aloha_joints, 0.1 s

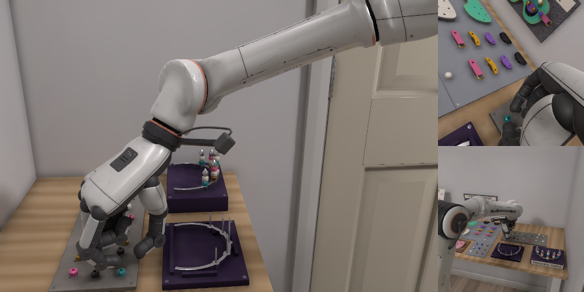R joints 31 20 94 23 52 -81, 655 -232 25, 0 -1 -100, 97 24 0, 9, tips 24 45 155, 25 88 157, 9 62 106, -14 57 94, -30 55 84. Torso joints 329. Base. Camera 737 351 440, -35 -87 -36, -93 37 1
[0.542, 0.342, 1.636, 0.404, 0.908, -1.406, 0.07, 0.024, 0.045, 0.155, 0.025, 0.088, 0.157, 0.009, 0.062, 0.106, -0.014, 0.057, 0.094, -0.030, 0.055, 0.084, 0.329, 0.000, 0.000, 0.000]

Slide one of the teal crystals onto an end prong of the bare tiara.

[0.539, 0.348, 1.641, 0.414, 0.895, -1.409, 0.07, 0.024, 0.045, 0.155, 0.025, 0.089, 0.157, 0.009, 0.062, 0.106, -0.014, 0.057, 0.094, -0.029, 0.055, 0.085, 0.329, 0.000, 0.000, 0.000]
